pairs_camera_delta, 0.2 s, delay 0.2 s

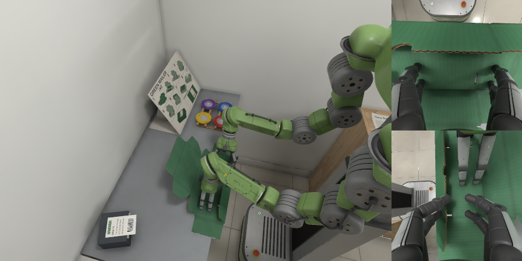R 130 166 1113, -13 91 39, -96 -21 18, 26, tips 19 -18 144, 18 24 146, -18 24 146, -18 -38 147. L 61 289 1065, 0 64 77, -26 74 -62, 126, tips 18 74 147, 18 -75 146, -18 -74 147, -18 74 147. Base. Camera 1016, -1 -64 -77

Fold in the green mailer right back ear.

R: position x=+45 y=+4 z=-7 rotation rx=+0.1 ry=-0.2 rz=-0.4 grip=+11 thumb thumb_x=+0 thumb_y=-8 thumb_z=+3 index index_x=+0 index_y=+2 index_z=+0 middle middle_x=+0 middle_y=+2 middle_z=+0 ring ring_x=+0 ring_y=+6 ring_z=-1 | L: position x=+3 y=+9 z=+8 rotation rx=-0.2 ry=+0.9 rz=+0.1 grip=-8 thumb thumb_x=-1 thumb_y=-2 thumb_z=+0 index index_x=+0 index_y=+5 index_z=+2 middle middle_x=+0 middle_y=+2 middle_z=+1 ring ring_x=+0 ring_y=-3 ring_z=+1 | base forward=+0 left=+0 turn_left=+0.0
